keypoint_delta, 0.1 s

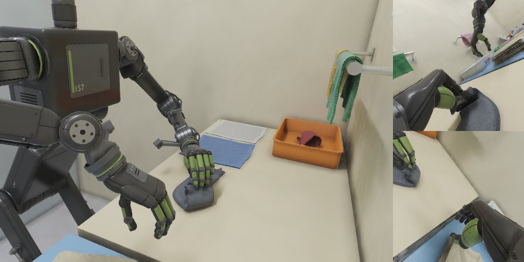R -79 364 458, 1 100 0, 100 -1 5, 34, tips 15 22 124, 21 71 125, 4 71 126, -12 72 121, -27 73 109. L 23 416 713, 19 68 -70, -18 73 66, 1, tips 15 -37 126, 20 -55 127, 4 -52 127, -13 -47 122, -27 -49 109. Base. Camera 1293, 2 34 94, 100 -5 0

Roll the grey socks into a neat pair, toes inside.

R500500500t500500500i500500500m500500500r500501500l500500500 L501512506496495494494501500t502477491i500515495m501508496r500500500l500500500 B500500500
